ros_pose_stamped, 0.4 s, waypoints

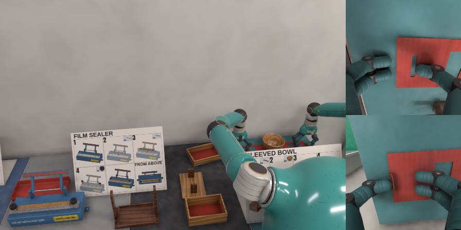R 624 -244 5, -2 5 -100, -2 100 5, 34, tips 0 -26 130, 12 25 131, -12 25 131. L 616 118 0, -1 -5 -100, 2 -100 5, 34, tips 0 26 129, 12 -25 130, -12 -25 130. Base. Camera -650 520 1094, 84 -4 -55, -6 -100 -3
right_pose: {position: {x: 0.6240, y: -0.2438, z: 0.0050}, orientation: {x: 0.012, y: -1.000, z: -0.026, w: 0.008}}
right_gripper: {position: 0.0341}
right_thumb: {thumb_x: 0.0000, thumb_y: -0.0264, thumb_z: 0.1295}
right_index: {index_x: 0.0115, index_y: 0.0247, index_z: 0.1306}
right_middle: {middle_x: -0.0115, middle_y: 0.0249, middle_z: 0.1309}
left_pose: {position: {x: 0.6162, y: 0.1180, z: 0.0005}, orientation: {x: 1.000, y: 0.011, z: -0.003, w: 0.027}}
left_gripper: {position: 0.0338}
left_thumb: {thumb_x: 0.0000, thumb_y: 0.0261, thumb_z: 0.1294}
left_index: {index_x: 0.0115, index_y: -0.0249, index_z: 0.1303}
left_middle: {middle_x: -0.0115, middle_y: -0.0249, middle_z: 0.1304}
base: {forward: 0.0000, left: 0.0000, turn_left: 0.000}

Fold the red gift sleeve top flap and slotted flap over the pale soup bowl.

right_pose: {position: {x: 0.6243, y: -0.2523, z: 0.0033}, orientation: {x: 0.012, y: -1.000, z: -0.026, w: 0.008}}
right_gripper: {position: 0.0331}
right_thumb: {thumb_x: 0.0000, thumb_y: -0.0260, thumb_z: 0.1295}
right_index: {index_x: 0.0115, index_y: 0.0249, index_z: 0.1306}
right_middle: {middle_x: -0.0115, middle_y: 0.0248, middle_z: 0.1310}
left_pose: {position: {x: 0.6162, y: 0.1180, z: -0.0015}, orientation: {x: 1.000, y: 0.011, z: -0.004, w: 0.028}}
left_gripper: {position: 0.0336}
left_thumb: {thumb_x: 0.0000, thumb_y: 0.0260, thumb_z: 0.1294}
left_index: {index_x: 0.0115, index_y: -0.0253, index_z: 0.1313}
left_middle: {middle_x: -0.0115, middle_y: -0.0247, middle_z: 0.1306}
base: {forward: 0.0000, left: 0.0002, turn_left: 0.000}
